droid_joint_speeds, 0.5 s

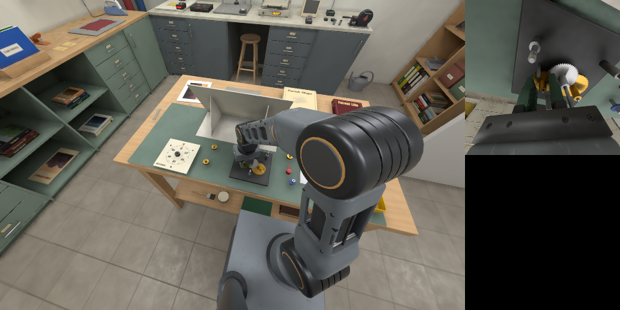R joints -36 16 122 0 43 8, 364 219 59, 0 0 -100, 47 -88 1, 23. Torso joints 474. Camera 9 184 630, 55 14 -83, 25 -97 0

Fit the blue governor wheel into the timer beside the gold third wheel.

[0.01, -0.18, -0.08, 0.00, 0.26, -0.01, 0.70, 0.000]
